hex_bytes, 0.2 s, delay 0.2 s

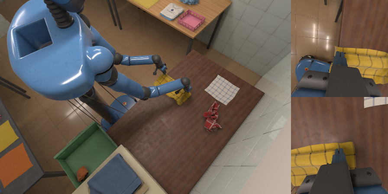R 257 1179 607, 20 96 20, 71 0 -71, 2. L 80 1178 801, 33 94 7, 66 -17 -73, 2. Base. Camera 1232, -8 90 42, 100 8 0

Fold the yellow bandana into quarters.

80380281C800800800F828077FA81C80E801800F17800800800
